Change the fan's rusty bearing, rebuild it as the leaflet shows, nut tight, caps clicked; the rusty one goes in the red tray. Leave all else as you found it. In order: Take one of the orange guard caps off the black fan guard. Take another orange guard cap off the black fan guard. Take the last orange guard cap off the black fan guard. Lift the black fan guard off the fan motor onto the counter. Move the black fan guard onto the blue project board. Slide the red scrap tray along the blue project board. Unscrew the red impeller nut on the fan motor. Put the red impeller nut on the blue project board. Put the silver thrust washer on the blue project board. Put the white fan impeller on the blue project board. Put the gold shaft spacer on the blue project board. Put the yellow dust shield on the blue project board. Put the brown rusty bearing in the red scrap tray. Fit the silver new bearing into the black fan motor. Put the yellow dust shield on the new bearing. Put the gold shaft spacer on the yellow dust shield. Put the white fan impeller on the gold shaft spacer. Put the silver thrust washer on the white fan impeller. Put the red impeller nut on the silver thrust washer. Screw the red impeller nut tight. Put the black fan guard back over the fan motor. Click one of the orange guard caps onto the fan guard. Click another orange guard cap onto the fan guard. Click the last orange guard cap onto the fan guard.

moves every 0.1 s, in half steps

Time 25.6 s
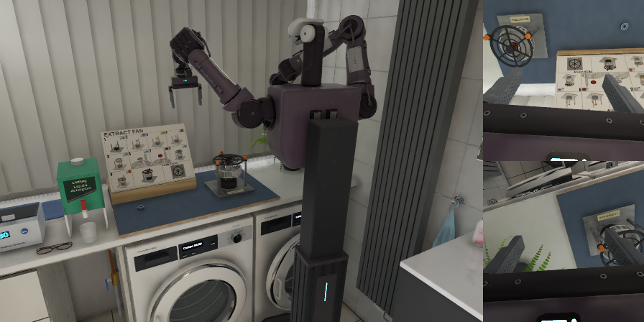C520 R543591613500600500404500473110e610485583 L439563605503600508405506468110e458498526

L464502464512494494500
L465508463513496492500
L468514462513496492500e477532449
L473520466514496490500e477536449
L479526471518500488500e472548450
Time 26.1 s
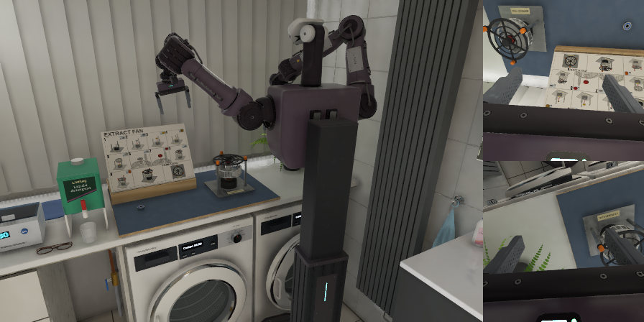C520 R543591613500600500404500473110e610485583 L429566595511597521408518465110e451507511

L487534476516502487500
L496540485518504486500
L510546497518506486500
L520550510520510485500
L534548522520514485500
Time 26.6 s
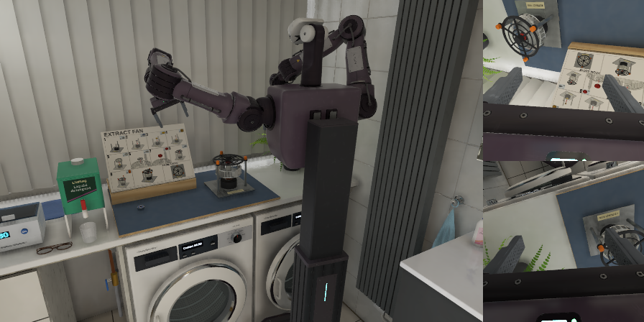C520 R543591613500600500404500473110e610485583 L429578593526589537410536476110e442527499

L550546533520518485500e473582500
L562546544519518484500e472586515
L573546552515514479500e475584529
L583548559507510473500e478580545
L594548562499506467500e479582561
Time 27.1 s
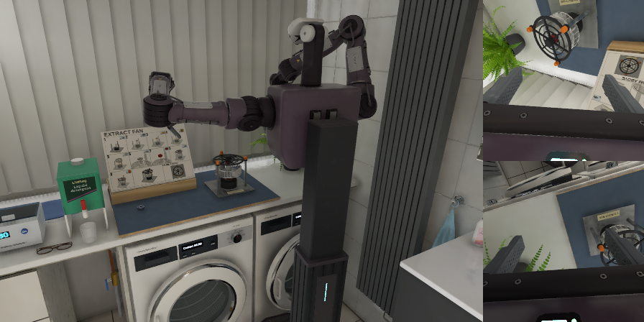C520 R543591613500600500404500473110e610485583 L446591607548576545417556495110e435549504

L602550563490502466500e485576573
L611538564488506469500e492558583
L627532563484510474500e494542599
L631528557480512483500e503526603
L628522547480514490500e508516609
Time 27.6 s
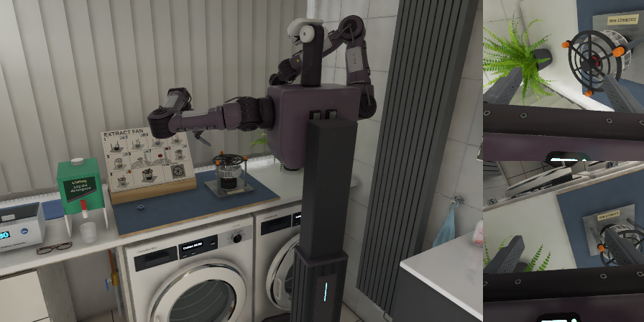C520 R543591613500600500404500473110e611485583 L474602623568566533433574491110e433563528

L624518539481516496500e516500605
L617516529480516503500e522484604
L605514521480514510500e528470599
L593514515482512519500e533458595
L577516508484510523500e537456586
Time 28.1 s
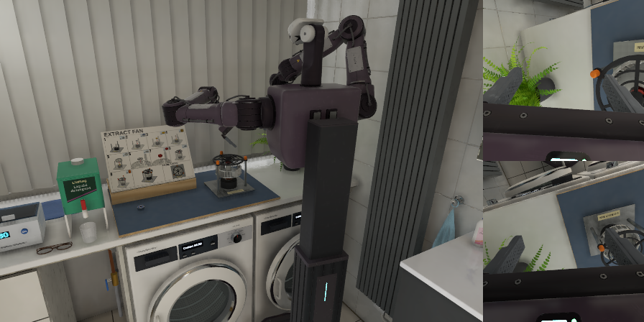C520 R543591613500600500404500473110e610485583 L508608633568573507428568486110e440557555

L563516505486508527500e539448577
L545518505489506529500e546440567
L528516505491504533500e549436559
L514514505493500534500e550440550
L501510508496498534500e550440540
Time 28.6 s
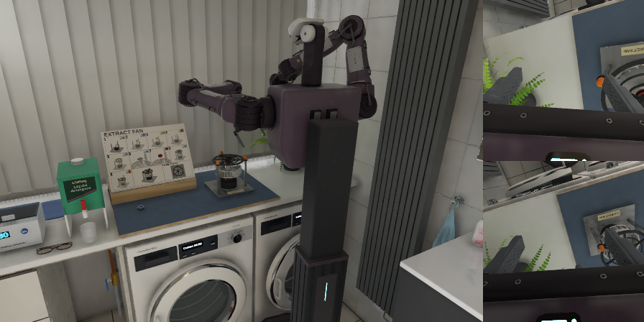C520 R543591613500600500404500473110e610485583 L518613635544590495411543483110e452541572

L493506510498498533500e550440533
L486502510501496533500e549446528
L477500511501494530500e545450520
L475496511503494527500e543456516
L475492511504494525500e539462511
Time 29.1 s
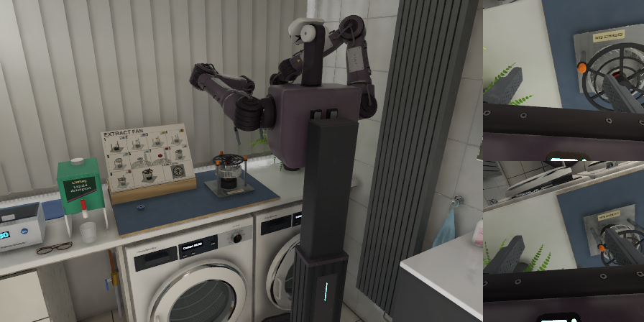C520 R543591613500600500404500473110e610485583 L513614639516599496403515479110e464527578

L476492510504494522500e536468508
L480490508503496517500e530474506
L484490506504496512500e523480506
L487492505503498510500e518486506
L493496503503498507500
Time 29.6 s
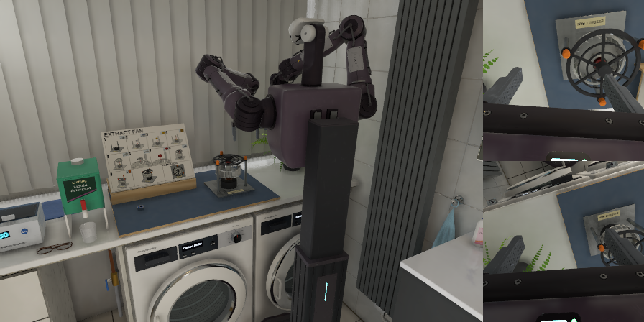C520 R543590613500600500404500473110e610484583 L507612641501600500403501475110e470519579

L498498499
hold
hold
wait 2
L503498495
hold
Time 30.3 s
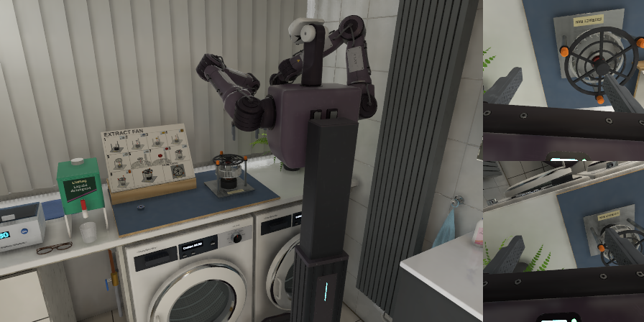C520 R543591613500600500404500473110e610485583 L507612641500600500403500475110e471519579

hold
L502520494500500500460
L502542494500502500460
L500562493499502502460e495544521
L500570493e492552521
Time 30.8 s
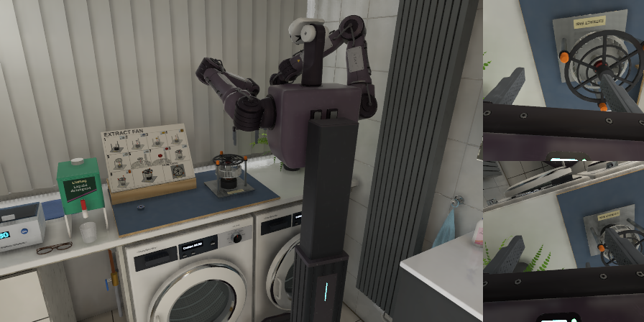C520 R543590613500600500404500473110e610485583 L507620641500600500403500475096e470524581

L502558494500500500460
L501538496501500498460
L501518496500500500467
L502504497502500501500
hold
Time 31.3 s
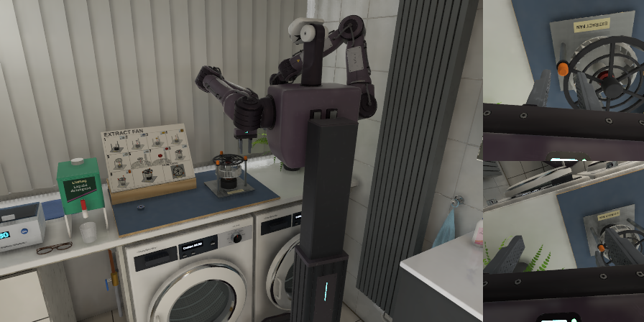C520 R543591613500600500404500473110e610484583 L507630640500600500403500475034e468530583

L502496497
hold
L501502498
L501516498
L501528498e497536510
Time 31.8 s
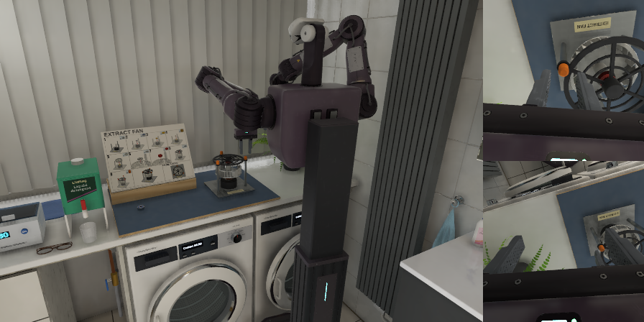C520 R543591613500600500404500473110e610484583 L507631640500600500403500475034e468531583

L501532498
L501528498
L502516497
hold
hold
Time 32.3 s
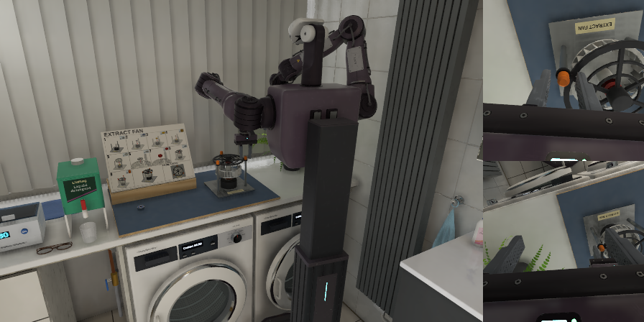C520 R543591614500600500404500473110e610485583 L507637640500600500403500475034e467537584

hold
hold
hold
L500498500
hold
hold
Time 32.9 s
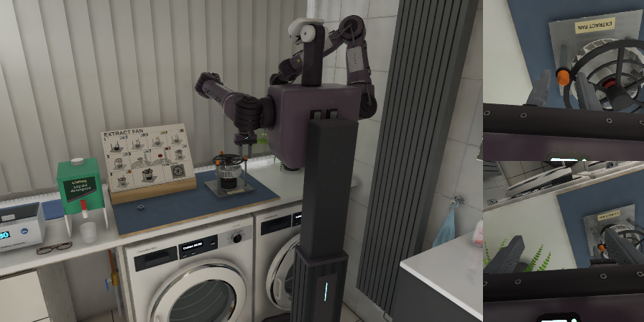C520 R543591613500600500404500473110e610485583 L506637640500600500403500475034e467537584

hold
L501498498500500500466
hold
hold
hold
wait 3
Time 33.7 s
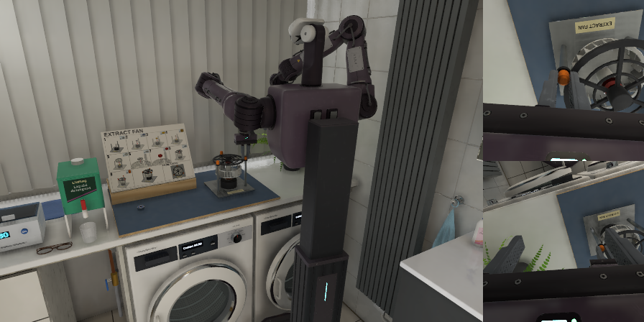C520 R543591613500600500404500473110e610485583 L507637640500600500403500475015e468537585

hold
L502486497
L502466497
L502458497
L501470496
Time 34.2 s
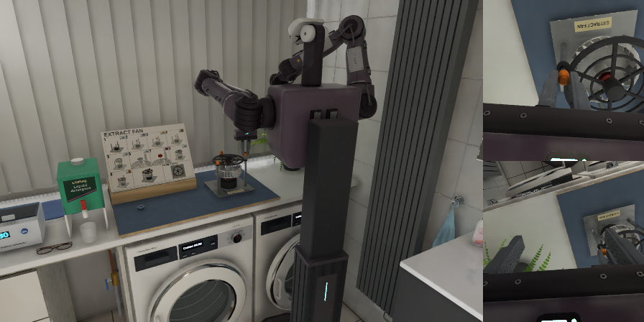C520 R543591613500600500404500473110e610485583 L507631640500600500403500475015e467534583

L501482498
hold
hold
hold
hold
hold
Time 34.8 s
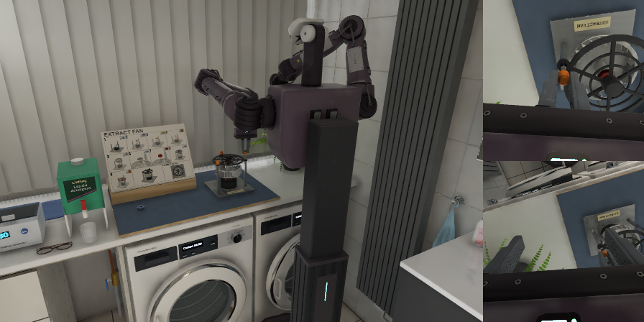C520 R543591614500600500404500473110e610485583 L507630640500600500403500475015e467533583

L501498496
L502498494
hold
hold
hold
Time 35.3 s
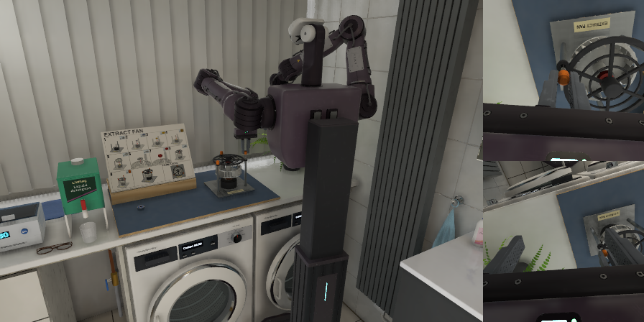C520 R543591613500600500404500473110e610485583 L507629640500600500403500475015e467533583

L501502474
L501510447e476500483
L500524424e466506476
L500538414e464516474
L501556420e470526481
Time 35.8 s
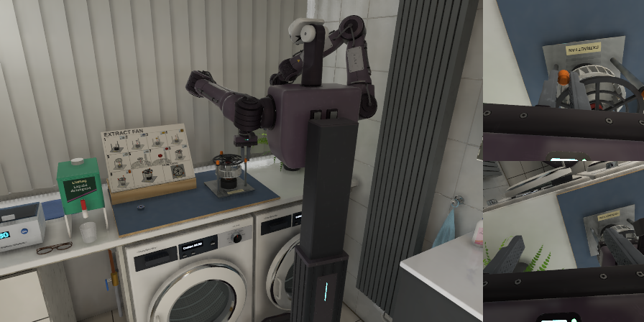C520 R543591613500600500404500473110e610485583 L506636623500600500403500475015e459534577

L500572431e477542491
L501582447498500499500e476568495
L503590458e481590496
Re496502502 L502594470e491584499
L500594476e497580498
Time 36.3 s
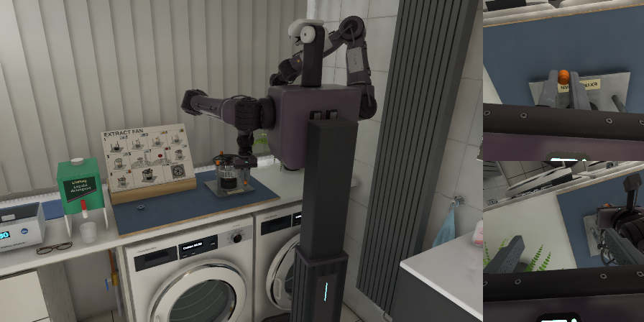C520 R543590614500600500404500473110e610485583 L506661611500600499403500475015e453553575

L502584484e503566500
L501576488
L502556494
L504538498
L503520500
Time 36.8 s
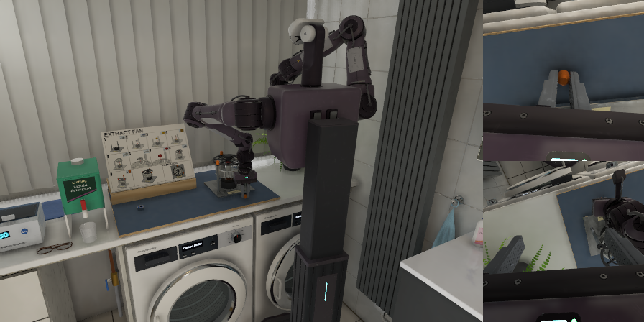C520 R543591613500600500404500473110e610485583 L506678609500600499403500475015e455566576

hold
hold
L502498497500500500519
hold
hold
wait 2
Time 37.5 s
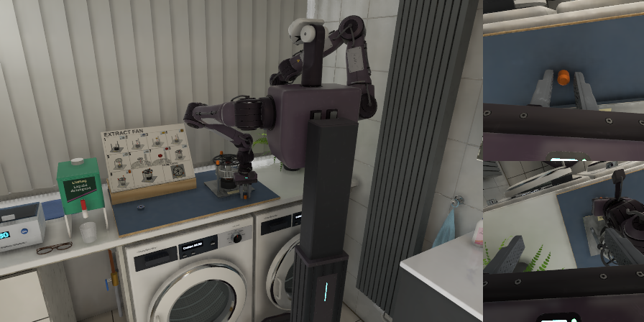C520 R543591613500600500404500473110e610485583 L506678609500600500403500475034e455566576

hold
L501496498
L501478498
L500454500
L496434502e489462495
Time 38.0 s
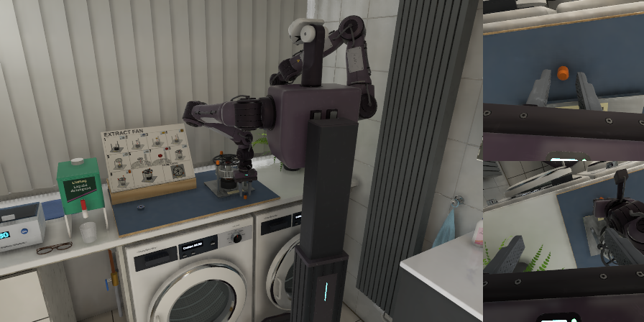C520 R543591613500600500404500473110e610485583 L506673609501600500403500475034e454564575

L488422504e484454488
L477410508e478450479
Re494502505 L466404513e477448474
L457404516e478452469
L451410517e480456469
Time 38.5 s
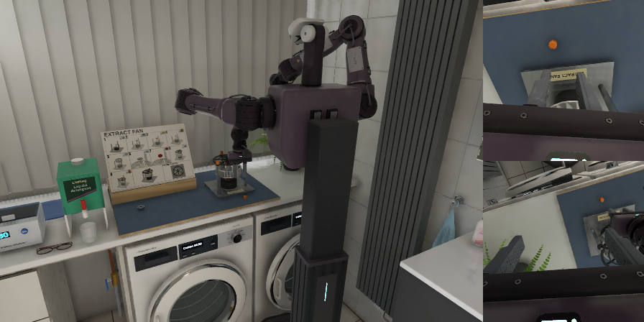C520 R543591613500600500404500473110e610485583 L498649612501600500403500475034e447550568

L442416520e483456468
L433426526e491450474
L423442529e493458475
L421456532e499466484
L434476524e503472492
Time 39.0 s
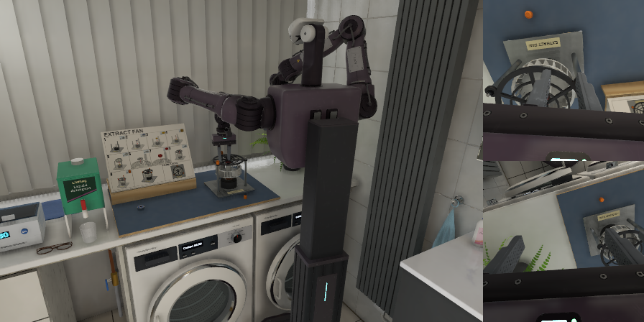C520 R543591613500600500404500473110e610485583 L478631620501600500403501475034e444538559

L454488516e504484501
L478496507
hold
hold
L503498500
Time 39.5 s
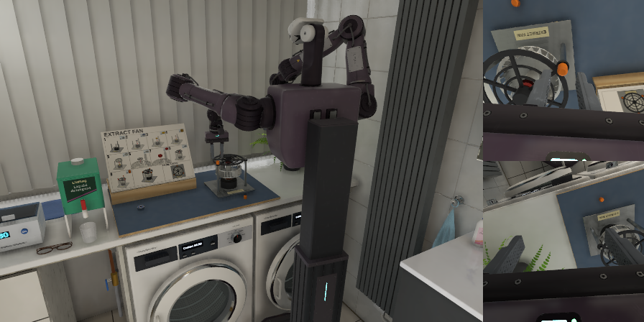C520 R543591613500600500404500473110e610484583 L472629622501600499403500475034e444536558

L503498500
hold
hold
hold
L506498499
hold
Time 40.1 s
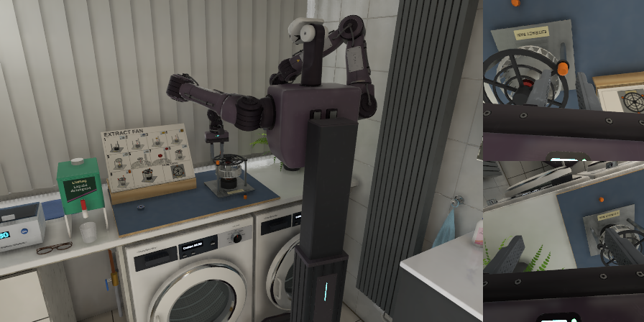C520 R543591613500600500404500473110e610484583 L472629623500600500403500475034e444536559

hold
hold
L501516498
L502530497502498501500
L504534498
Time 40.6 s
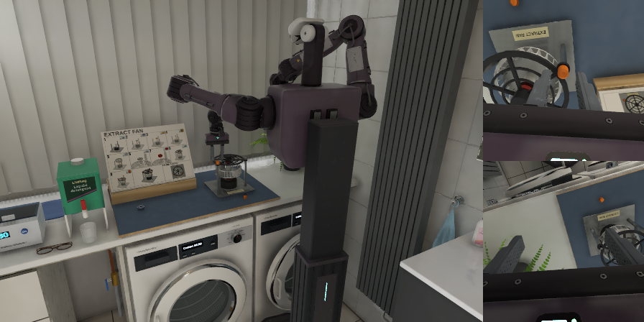C520 R543591613500600500404500473110e610484583 L472633623500600500403500475034e444538559

L504528498
L503514500
hold
L504498498
L502498497
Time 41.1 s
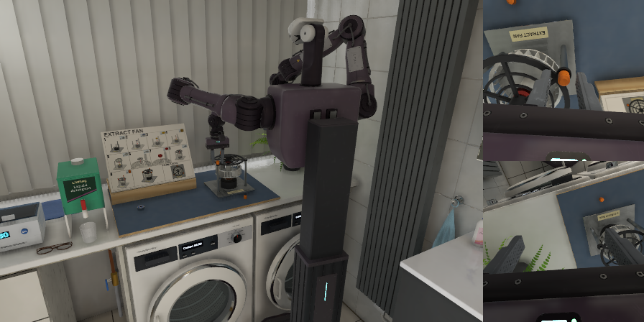C520 R543591613500600500404500473110e610484583 L472637623500600500403500475034e444539560

hold
hold
L503498500500500500466
hold
hold
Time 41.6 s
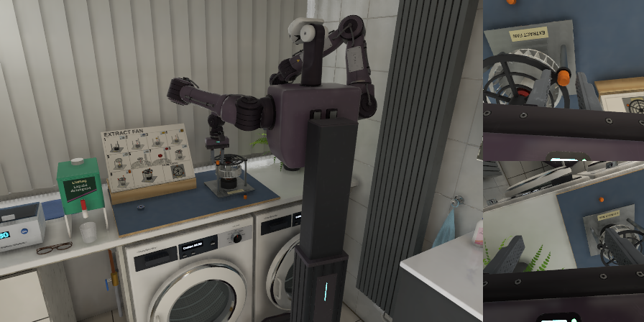C520 R543591613500600500404500473110e610484583 L472637623500600500403500475034e444540560

hold
hold
hold
L502486497
L502466497
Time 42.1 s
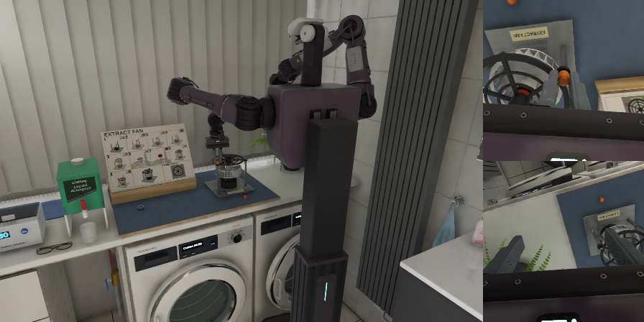C520 R543591614500600500404500473110e610484583 L472635623500600500403500475015e444539560

L504458498
L505470496
L504482498
L501492498e509490509
Le507492507
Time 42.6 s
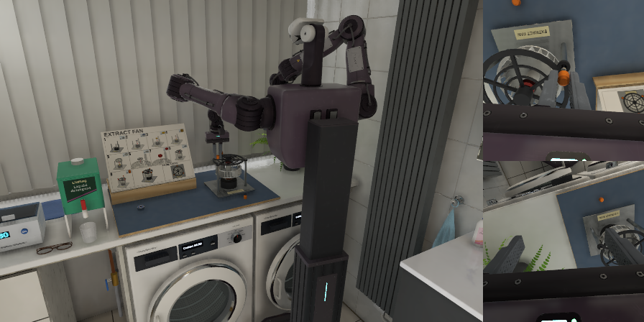C520 R543591613500600500404500473110e610485583 L472630623500600500403500475015e444536559

hold
hold
L514508473
L527524448
L532550437
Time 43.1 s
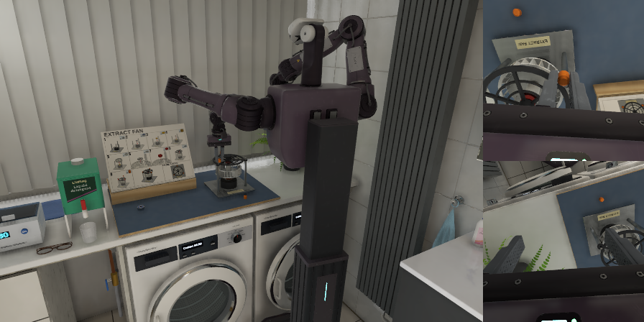C520 R543591613500600500404500473110e610485583 L475634616500600500403500475015e442537556

L531572436
L528588444
L525596451e495556504
L523600457e497566505
Re496502502 L521598461e499566504
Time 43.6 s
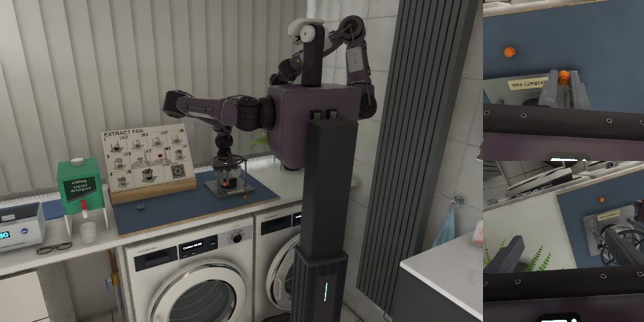C520 R543591613500600500404500473110e610485583 L481657603500600500403500475015e439551555

L517590466
L514580473
L508562481
L505544489
L505522496
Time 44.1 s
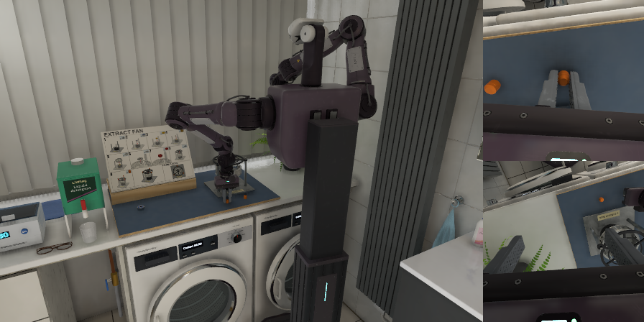C520 R543590613500600500404500473110e610485583 L484678597500600500403500475015e441562557

hold
hold
L501500498500500500519
hold
hold
hold
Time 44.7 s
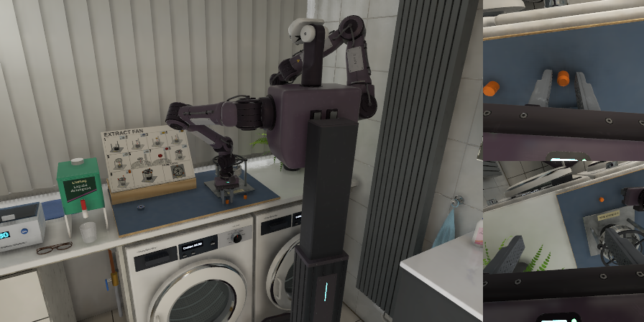C520 R543591613500600500404500473110e610485583 L484678597500600500403500475030e441563557

L503498500
hold
L503494500
L503476500
L503454500
L502436501e494470491
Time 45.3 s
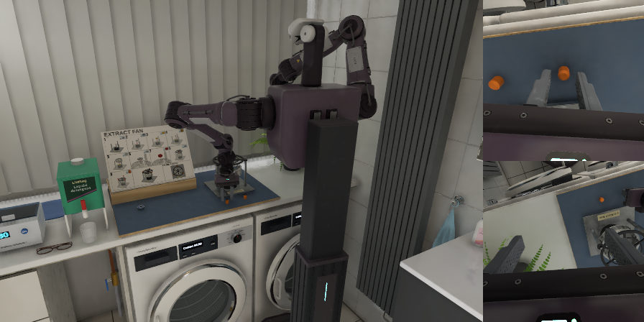C520 R543591613500600500404500473110e610485583 L484675597500600500403500475034e440561555

L501424506e496464492
L500414514e495460494
L499406526
L498408538
L495412545
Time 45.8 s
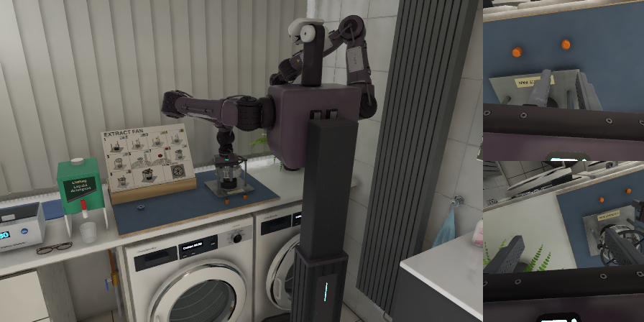C520 R543591613500600500404500473110e610485583 L483650603500600500403500475034e439550553

L494420557
L493430569e525456540
L492442577e536452553
L490452586e538464554
L489466591e543480560
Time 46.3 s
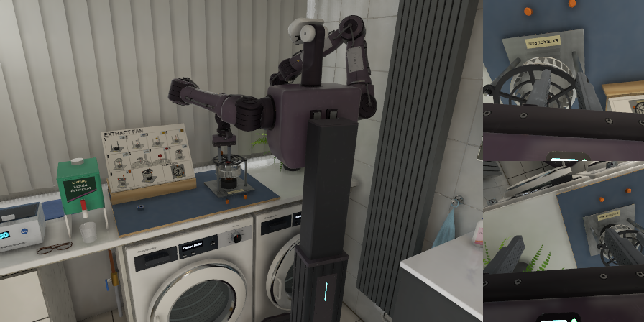C520 R543590613500600500404500473110e610485583 L480633620500600500403500475034e445539563

L487478594e548492564
L486488596e554500565
L486494596e563506570
L487498594e574512572
L489502588e582518571
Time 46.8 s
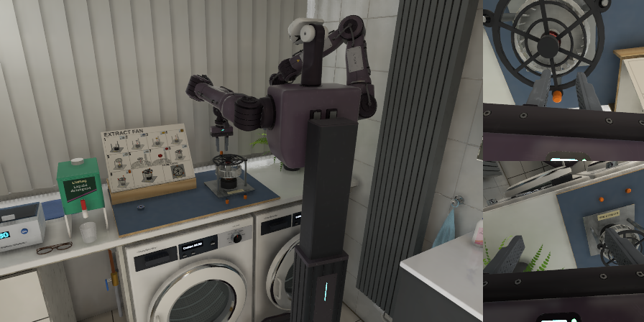C520 R543591613500600500404500473110e610485583 L476629648501600499403500475034e461539580

L493502569
L495500545
L496500519
L499498502
hold
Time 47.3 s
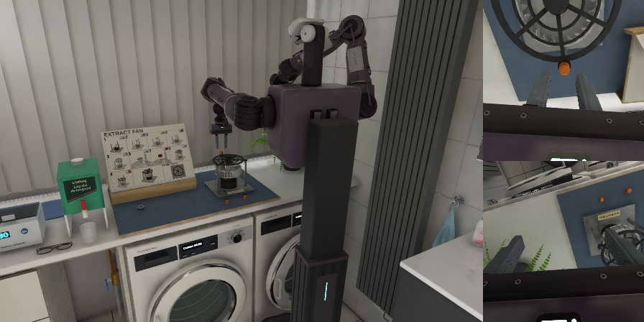C520 R543591614500600500404500473110e610484583 L474630662500600500403500475034e472542589

hold
hold
hold
L502516497
L503530495
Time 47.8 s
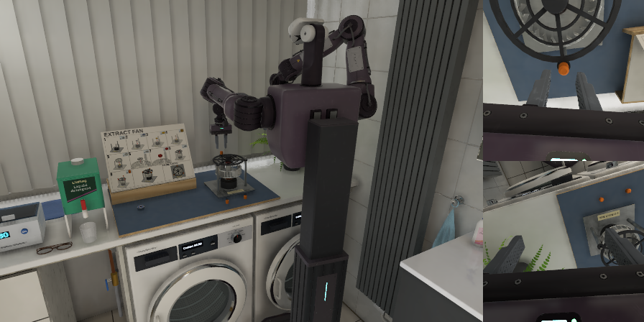C520 R543591613500600500404500473110e610484583 L474631662500600500403500475034e472543589

L503534495
L502528497
L501516496
hold
hold
